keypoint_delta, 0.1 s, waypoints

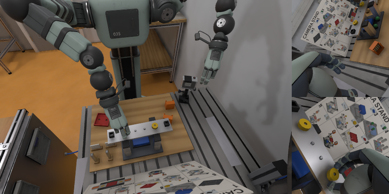R -88 493 271, 0 100 1, 45 1 -89, 26, tips 12 21 104, 20 60 105, 5 60 105, -9 36 47. L 243 411 468, 1 100 0, 33 0 94, 44, tips 13 -11 104, 20 -68 105, 5 -68 105, -8 -34 55. Base. Camera 635, 0 75 66, 100 0 0

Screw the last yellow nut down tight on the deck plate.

R462477538505499511496499489t501495500i500504500m500503500r500498507 L500500502502500502498499494t500500500i500500500m500500500r500500500 B500500500
